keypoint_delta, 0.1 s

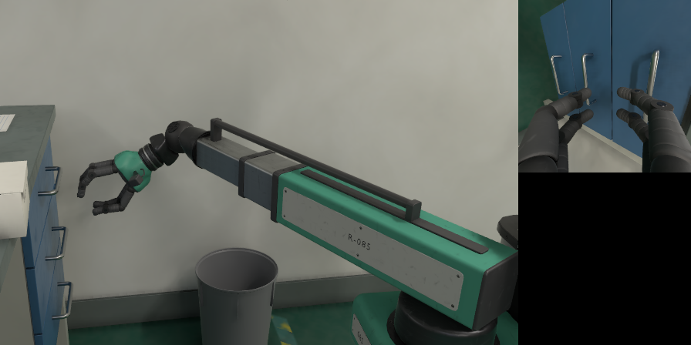R -357 575 1224, -81 56 -18, -55 -83 -12, 36, tips 18 -26 147, 18 26 146, -18 26 146, -18 -26 146. Camera 1180, 1 38 93, 100 -4 0

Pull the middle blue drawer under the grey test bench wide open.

R501527500497496500499495500t500500500i500501500m500501500r500499500
